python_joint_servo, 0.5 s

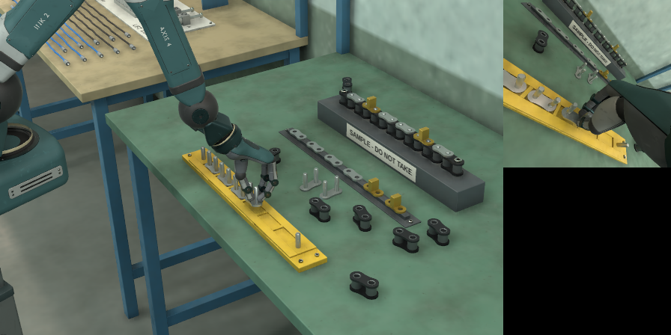R joints 36 37 126 -18 -10, 448 -272 52, -9 -6 -99, 88 -48 -5, 2, tips 15 37 124, 21 55 125, 4 54 125. Torso joints 743. Base. Camera -566 -1304 950, 60 62 -50, 70 -72 -5
arm.servo_j([0.631, 0.643, 2.207, -0.308, -0.168])
arm.gripper.move(0.002)
arm.move_thumb(0.015, 0.037, 0.124)
arm.move_index(0.021, 0.055, 0.125)
arm.move_middle(0.004, 0.054, 0.125)
torso.move(0.743)
base.move(0.000, 0.000, 0.000)

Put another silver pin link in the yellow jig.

arm.servo_j([0.626, 0.670, 2.182, -0.287, -0.165])
arm.gripper.move(0.000)
arm.move_thumb(0.014, 0.043, 0.122)
arm.move_index(0.021, 0.051, 0.125)
arm.move_middle(0.004, 0.053, 0.125)
